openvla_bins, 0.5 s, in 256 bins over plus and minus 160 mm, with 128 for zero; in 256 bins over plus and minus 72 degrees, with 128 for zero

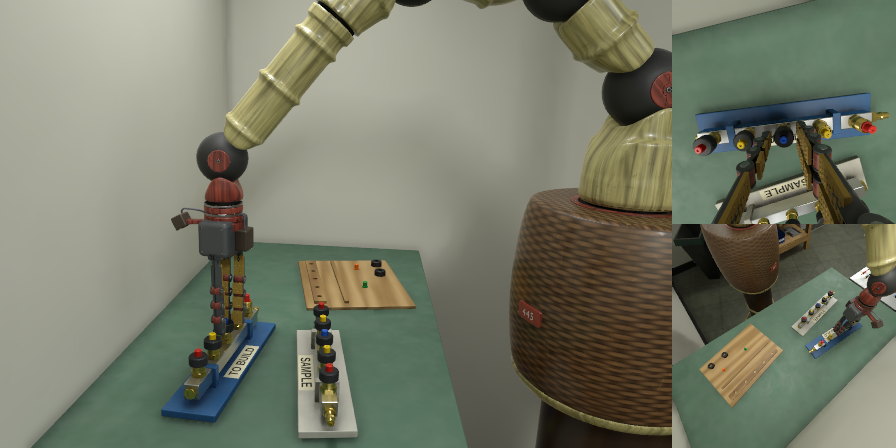R -191 162 978, -3 97 24, 24 -23 94, 36. Base. Camera 1333, 3 -97 -24

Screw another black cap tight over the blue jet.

128 129 128 128 128 128 45 128 128 128
